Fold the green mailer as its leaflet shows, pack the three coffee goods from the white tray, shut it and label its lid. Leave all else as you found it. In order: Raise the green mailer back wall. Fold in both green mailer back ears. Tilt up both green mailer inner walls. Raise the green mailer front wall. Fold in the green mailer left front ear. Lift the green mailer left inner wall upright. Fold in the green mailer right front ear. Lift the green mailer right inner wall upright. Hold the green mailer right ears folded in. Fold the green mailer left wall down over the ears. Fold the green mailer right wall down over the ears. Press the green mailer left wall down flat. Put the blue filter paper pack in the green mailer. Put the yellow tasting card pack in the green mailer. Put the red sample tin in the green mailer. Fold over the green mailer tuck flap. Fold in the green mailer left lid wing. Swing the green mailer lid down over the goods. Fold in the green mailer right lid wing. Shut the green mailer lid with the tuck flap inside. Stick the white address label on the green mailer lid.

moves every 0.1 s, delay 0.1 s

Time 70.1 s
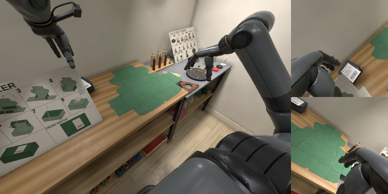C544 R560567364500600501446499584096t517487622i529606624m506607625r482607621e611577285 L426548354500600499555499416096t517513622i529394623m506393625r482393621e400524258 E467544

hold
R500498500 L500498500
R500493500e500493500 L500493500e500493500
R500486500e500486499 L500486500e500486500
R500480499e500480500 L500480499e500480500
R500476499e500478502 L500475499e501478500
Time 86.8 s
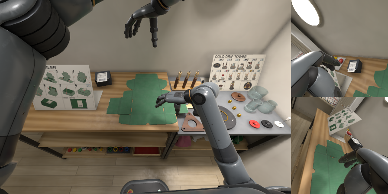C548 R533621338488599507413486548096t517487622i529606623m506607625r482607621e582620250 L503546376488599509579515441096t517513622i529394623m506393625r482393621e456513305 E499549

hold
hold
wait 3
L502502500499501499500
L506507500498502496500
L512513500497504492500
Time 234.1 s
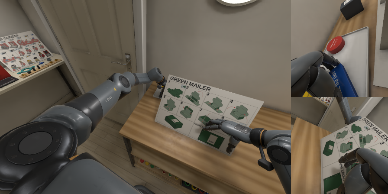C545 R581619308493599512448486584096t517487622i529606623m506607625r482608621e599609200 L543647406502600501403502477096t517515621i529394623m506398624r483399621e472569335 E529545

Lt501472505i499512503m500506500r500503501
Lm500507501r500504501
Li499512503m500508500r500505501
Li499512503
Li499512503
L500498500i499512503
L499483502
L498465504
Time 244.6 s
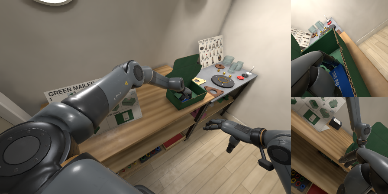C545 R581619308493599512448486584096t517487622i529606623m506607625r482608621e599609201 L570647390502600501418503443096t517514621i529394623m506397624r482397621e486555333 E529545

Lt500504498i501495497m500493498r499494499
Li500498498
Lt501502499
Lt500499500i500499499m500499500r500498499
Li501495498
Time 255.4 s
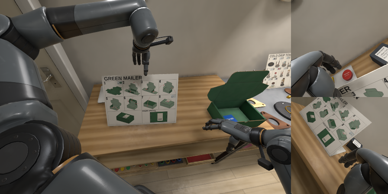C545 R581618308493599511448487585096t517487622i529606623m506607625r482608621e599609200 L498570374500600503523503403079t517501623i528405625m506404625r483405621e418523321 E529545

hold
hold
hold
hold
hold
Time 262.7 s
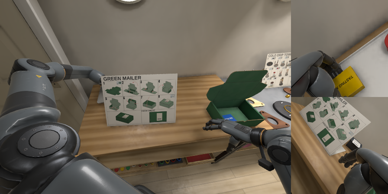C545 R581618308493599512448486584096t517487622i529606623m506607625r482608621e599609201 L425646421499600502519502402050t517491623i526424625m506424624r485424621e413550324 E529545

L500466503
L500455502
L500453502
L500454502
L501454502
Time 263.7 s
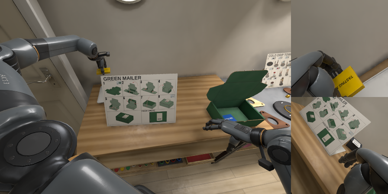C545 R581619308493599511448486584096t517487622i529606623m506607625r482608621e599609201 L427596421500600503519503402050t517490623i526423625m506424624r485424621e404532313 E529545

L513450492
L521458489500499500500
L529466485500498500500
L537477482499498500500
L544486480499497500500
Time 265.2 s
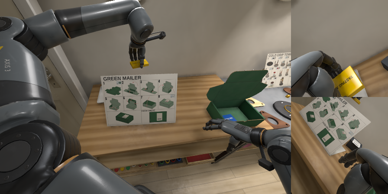C545 R580619308493599511448486584096t517487622i529606623m506607625r482608621e598609200 L494571390499600502533503406050t517490623i526423625m506424624r485424621e422524325 E529545

L500500499500500500500
L497500500
B500500499
B500500493
B500500482
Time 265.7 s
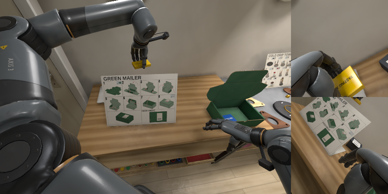C545 R581618308493599511448487584096t517487622i529606623m506607625r482608621e599609200 L495572390499600502533503406050t517490623i526423625m506424624r485424621e423524325 E529545

Lt501474496m500508499 B500500468
R501500499 L502499499 B500500455
L503499499 B500500445
R502500499 B500500437
R501500499 B500500431
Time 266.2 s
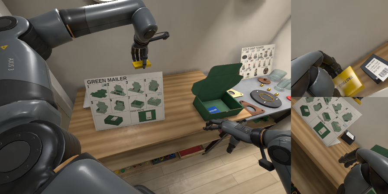C545 R581618308493599511448487584096t517487622i529606623m506607625r482608621e599609200 L495571390499600502533502406050t516490623i526423625m506424625r485424621e423524325 E529545

L501499500 B500500426
R500500499 B500500423
B500500422
L500500499 B500500424
B500500429
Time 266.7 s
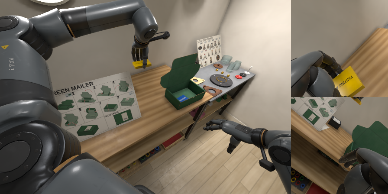C545 R581619308493599512448486584096t517487622i529606623m506607625r482608621e599609200 L495571390499600502533502406050t516490623i526423625m506424625r485424621e423524325 E529545

B500500436
B500500444
B500500454
L498500500 B500500466
R499499501 B500500478
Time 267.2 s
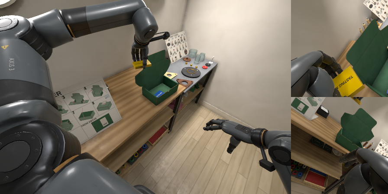C545 R581619308493599512448486584096t517487622i529606623m506607625r482608621e598609200 L495571390499600502533503406050t516490623i526423625m506424625r485424621e423524325 E529545

R498499501 B500500491
L497499500
hold
R499500500
R500500500 L501500500
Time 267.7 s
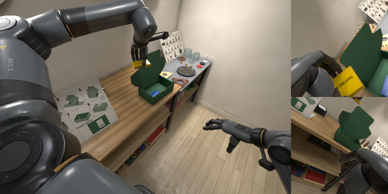C545 R581618308493599511448487584096t517487622i529606623m506607625r482608621e599609200 L494571390499600502533503406050t516490623i526423625m506424625r485424621e423524325 E529545

hold
hold
hold
L513520508500492500500
L527541516500484500500
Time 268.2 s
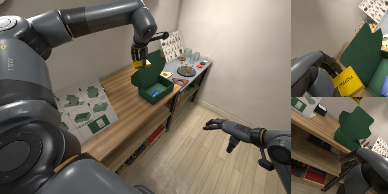C544 R581618308493599512448486584096t517487622i529606623m506607625r482608621e599609201 L497574392499600503538503407050t516490623i526423625m506424625r485424621e426525327 E529545

L535552520500481500500
L534552521500481500500
L530550519500481500500
L525550518501483500500
L516553518501486500500
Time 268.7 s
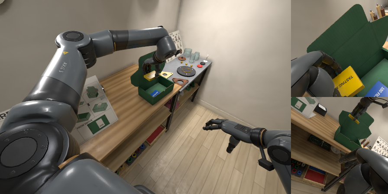C545 R581618308493599512448487584096t517487622i529606623m506607625r482608621e599609200 L513602402498600501567502426050t516490623i526423625m506424625r485424621e455538338 E529545

L509556518501489500500
L504557515501493499500
L501554509501496499500
L499548504
L499541501
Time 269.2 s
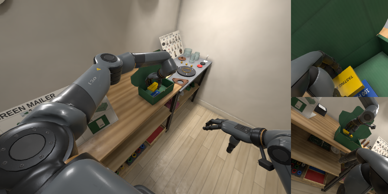C545 R581618308493599511448487584096t517487622i529606623m506607625r482608621e599609200 L515631408498600501576502435050t516490623i526423625m506424625r485424621e469554338 E529545

L499534500
L500526500t501480498i500510499m500506499r500502500
L500514500500500500500t500493500i500503500m500502500r500501500
Lt500501500i500499500m500499500r500499500
Lt500501500i500499500m500499500r500499500
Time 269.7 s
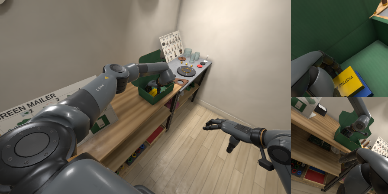C545 R581618308493599512448486584096t517487622i529606623m506607625r482608621e599609201 L515642408498600501576502434052t516492624i526422625m506423625r485423621e472560337 E529545

Lt500501500i500498500m500498500r500498500
Lt500502500i500498500m500498500r500497500
Lt500505500i501493500m500493500r499493500
Lt500510500i501488500m500487500r499487500
Lt501508500i501490500
L500500500t501502500m500494499
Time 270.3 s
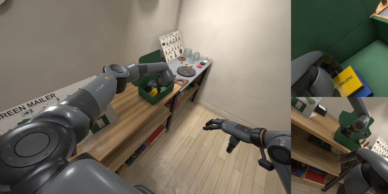C545 R581618308493599512448486584096t517487622i529606623m506607625r482608621e599609200 L515642408498600501575502434066t516497624i527415625m506415625r484415621e472560337 E529545

Lt500498500
Lt500497500
hold
Lt500498500
hold
hold
hold
L499500500
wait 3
L499474499
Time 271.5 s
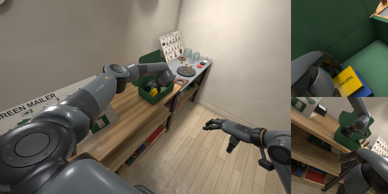C545 R581618308493599512448486584096t517487622i529606623m506607625r482608621e599609200 L515642408498600501575502434072t517498623i528409625m506409624r483409621e472560337 E529545

L499448498500501500500t500501500i500499500m500499500r500499500
L497437494500503500500
L494441487500506500500t500503500i500497500m500497500r500497500
L491444480500509500500t500503500i500497500m500496500r500497500
L487447474499512501500m500497500
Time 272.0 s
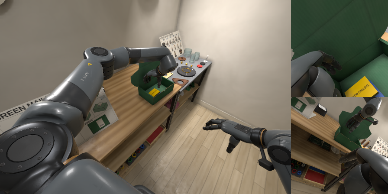C545 R581618308493599512448486584096t517487622i529606623m506607625r482608621e599609201 L513613403499600503570503428077t517500623i528407625m506406624r483406621e457542339 E529545

L483449470499513501500t500504500i500496500m500495500r500496500
L479452468499512500500t500502500i500497500m500498500r500497500
L473455467499511500500t500504500i500496500m500496500r500496500
L467459468499511501500
L463462469499510501500t500504500i500496500m500496500r500496500
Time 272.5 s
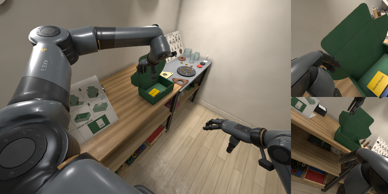C545 R581618308493599512448486584096t517487622i529606623m506607625r482608621e599609201 L500588386499600503552503415087t516505623i528401625m506401624r483401621e431528331 E529545

L460464469499509500500i500498500
L458465468499508500500t500503499i500497499m500497500r500496500
L461467471500507501500
L476479481499504501500i500498500m500498500
L492492493
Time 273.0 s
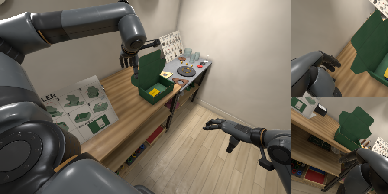C544 R581618308493599512448486584096t517487622i529606623m506607625r482608621e599609201 L482572372499600503540503408095t516509623i529397624m506397624r482397621e409524314 E529545

L500499501
hold
L500500500500500500500
hold
L499500499 B500500505
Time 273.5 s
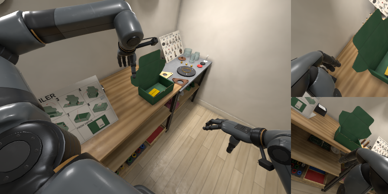C545 R581618308493599512448486584096t517487622i529606623m506607625r482608621e599609201 L481571372499600502540503408096t516509622i529397625m506397624r482397621e409524314 E529545

B500500518
R500500501 B500500537
R498500501 L498500501 B500500553
L496500500 B500500562
B500500562
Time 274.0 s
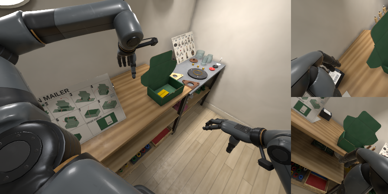C545 R580619308493599511448486584096t517487622i529606623m506607625r482608621e599609200 L481571372499600502540503408096t516509622i529397625m506397624r482397621e408524313 E529545

R500499500 B500500555
B500500542
B500500524
L502500500
R502500499 L502500500
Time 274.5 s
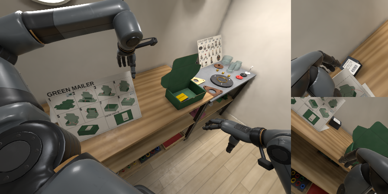C545 R581618308493599511448487584096t517487622i529606623m506607625r482608621e599609201 L481571372499600502540502408096t516509622i529397625m506397624r482397621e409524313 E529545

L502499500
hold
hold
R499500500
hold
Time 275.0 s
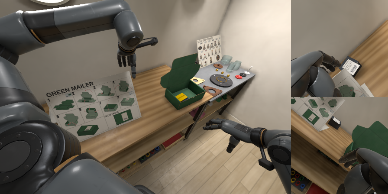C545 R581618308493599511448487584096t517487622i529606623m506607625r482608621e599609201 L481571372499600502540502408096t516509622i529397625m506397624r482397621e409524314 E529545

hold
L475500507500499500500
L450500515500497500500
L438499518500496500500
L438500518500496500500t500500501r500501500
L440500518500496500500
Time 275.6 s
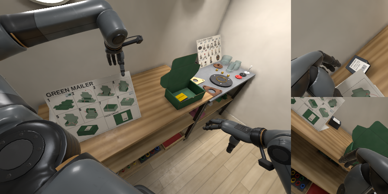C545 R581618308493599512448486584096t517487622i529606623m506607625r482608621e599609201 L461571378499600502544502410096t516509622i529397625m506397624r482397621e399526301 E529545

L442499517500497500500
L441499517501497500500
L440500518501496500500
L440500518500496500500e493504485
L441501518500496501500i500501500m500501500e495505490
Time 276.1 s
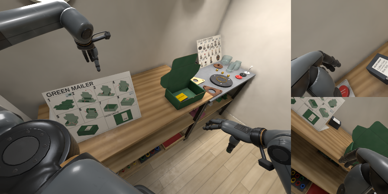C545 R581618308493599512448486584096t517487622i529606623m506607625r482608621e599609201 L429571387499600502549502413096t516509623i529397625m506397624r482398621e392527289 E529545

L443503517501497501500
L447507516501497500500
L454515514500497500500
L462526512
L472539509501498500500
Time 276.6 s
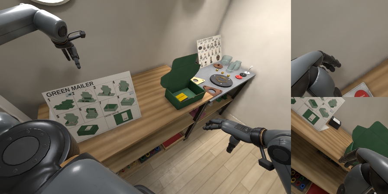C545 R581618308493599512448486584096t517487622i529606623m506607625r482608621e599609201 L400576396499600501554502416095t516509623i529398625m506398624r482398621e392527288 E529545

L481549507
L488556505
L491560503
L495562502
L497563501
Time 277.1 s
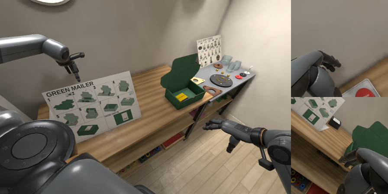C545 R581618308493599512448486584096t517487622i529606623m506607625r482608621e599609201 L391604399499600502555502417095t516509623i529398625m506398624r482398621e394529294 E529545

L500563501500500500500
L501559500
L502537499
L502513499
L501501499
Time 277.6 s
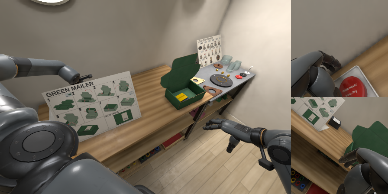C545 R581618308493599511448487585096t517487622i529606623m506607625r482608621e599609200 L390630398499600502555502417095t516509623i529398625m506398624r482398621e398533303 E529545

hold
L501503500
L500518501
L499532500
L499535499
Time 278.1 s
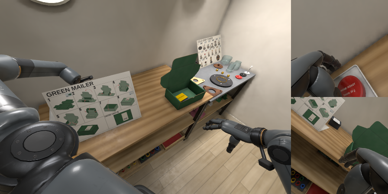C545 R581618308493599512448486584096t517487622i529606623m506607625r482608621e599609201 L390635399499600502555503416095t516509623i529398625m506398624r482398621e399536307 E529545

L500529500
L500516500
L500505499
hold
Lt500494501i500504500m500503500r500502500
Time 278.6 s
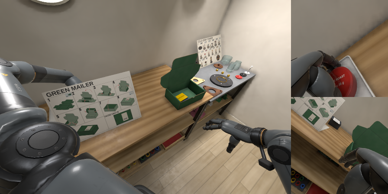C545 R581618308493599512448486584096t517487622i529606623m506607625r482608621e599609201 L390646398499600502555503416095t516509623i529398625m506398624r482398621e401539311 E529545

Lt500492501i499506500m500505500r500504500
Lm500505500r500504500
Lt500496500i500505500m500505500r500504500
Lt500496500i499505500m500505500r500504500
Lt500496500i499505500m500505500r500504500
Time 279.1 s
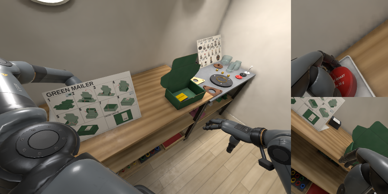C545 R581618308493599512448486584096t517487622i529606623m506607625r482608621e599609201 L390645398498600502555503417080t517501624i528406625m506404624r483403621e401539311 E529545

Lt500496500i500505500m500505500r500504500
Lt500501500i499505500m500505500r500504500
Lt500496500i500502500m500501500r501507500
Lt501485501i500506501m500502500r501507500
Lt501474500i499510500m500504500
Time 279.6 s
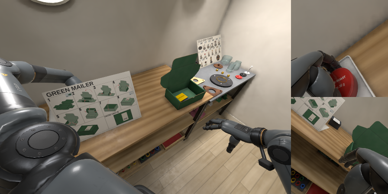C545 R581618308493599512448486584096t517487622i529606623m506607625r482608621e599609201 L390645398499600502555503417074t516500623i527411625m506408624r484410621e401539311 E529545

Lt501474500i499513500m500506500
Lt502475499i499514500m500508500r500501500
Lt502476499i499515500m500509500
hold
hold
L499482500
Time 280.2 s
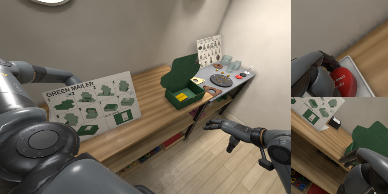C545 R581618308493599512448486584096t517487622i529606623m506607625r482608621e599609201 L390645398499600502555502417072t516497624i527410625m506407625r484414621e401539311 E529545

L499463500
L500453500
L501453499
L501454500
L501454501
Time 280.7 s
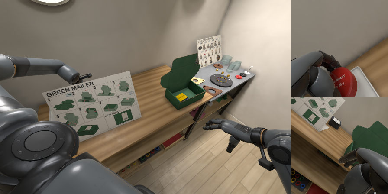C545 R581618308493599512448486584096t517487622i529606623m506607625r482608621e599609201 L390623399498600502555503417071t516497624i528410625m506407625r484414621e396531300 E529545

L501452500
L502449499
L504445499
L506443499e495497485
L508443498
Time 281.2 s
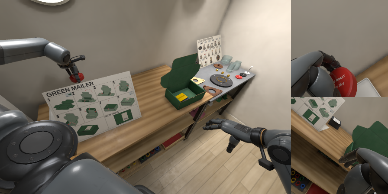C545 R581618308493599511448486584096t517487622i529606623m506607625r482608621e599609201 L392595398499600502555503417071t516497624i528410625m506407625r484414621e393527291 E529545

L511447496500499500500
L517456493500498500500
L526464490499497500500t503476499m500509499
L535475487499496500500
L543484484500495500500
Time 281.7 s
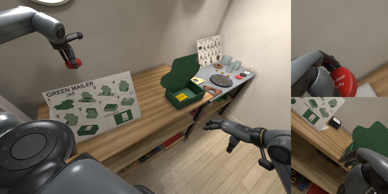C545 R581618308493599511448487584096t517487622i529606623m506607625r482608621e599609201 L403573394499600502559503419071t516497624i528410625m506407625r484414621e392526287 E529545

L550493481500494500500
L554498478499493500500
L556501477499492500500
L557502478500492500500
L557502478500493500500
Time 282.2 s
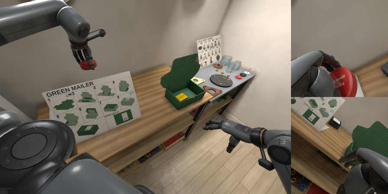C545 R581618308493599511448487584096t517487622i529606623m506607625r482608621e599609201 L432571383498600503569503428071t517497624i527410625m506407625r484414621e394525292 E529545

L554502479499493500500
L534501487
L513501495
hold
hold
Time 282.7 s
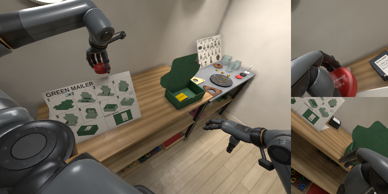C545 R581618308493599511448486584096t517487622i529606623m506607625r482608621e599609201 L446571377498600502573503432071t517497624i527410625m506407625r484414621e398526300 E529545

hold
hold
L502500501
L502500501
L501500500
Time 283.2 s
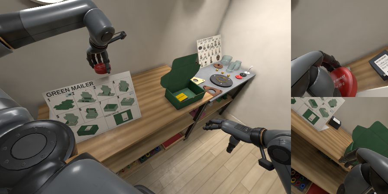C545 R581618308493599512448486584096t517487622i529606623m506607625r482608621e599609201 L447571377498600502573503432071t517497624i527410625m506407625r484414621e398526301 E529545

hold
hold
B500500497
B500500490
B500500479
R501500499 L501500500 B500500466
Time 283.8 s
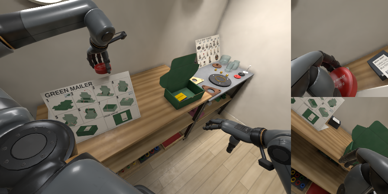C545 R581618308493599511448487584096t517487622i529606623m506607625r482608621e599609201 L447571377498600502573503432071t517497624i527410625m506407625r484414621e399526300 E529545

L502500500 B500500455
L503499500 B500500445
B500500438
R501500499 B500500432
B500500427
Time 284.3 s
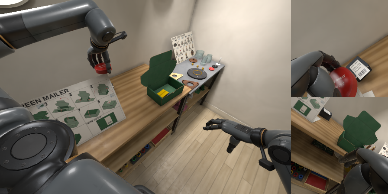C545 R581618308493599511448487584096t517487622i529606623m506607625r482608621e599609203 L447571377498600502573503432071t517497624i528410625m506407625r484414621e396526298 E529545

B500500423
L501500500 B500500420
B500500420
B500500422
L500499499 B500500427
